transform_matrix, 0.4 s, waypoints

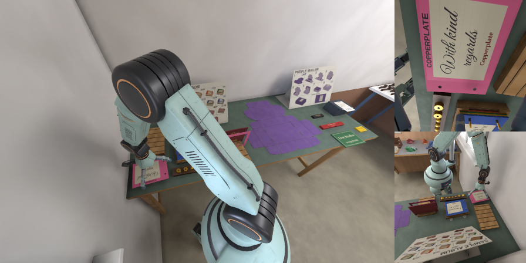R 424 123 61, 2 -1 -100, 64 -77 2, 142, tips 0 -104 132, 90 52 132, -90 52 132. Base. Head -43 50. Camera 27 157 731, 47 -45 -76, -69 -73 0
matrix: 0.770 0.637 0.024 0.424 0.638 -0.770 -0.011 0.123 0.011 0.024 -1.000 0.061; gripper: 0.142; thumb: 0.000 -0.104 0.132; index: 0.090 0.052 0.132; middle: -0.090 0.052 0.132
base: 0.000 0.000 0.000
head: -0.757 0.865

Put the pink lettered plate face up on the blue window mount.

matrix: 0.835 0.550 -0.002 0.426 0.550 -0.835 0.005 0.121 0.001 -0.005 -1.000 0.036; index: 0.090 0.052 0.133; middle: -0.091 0.052 0.133
head: -0.755 0.865
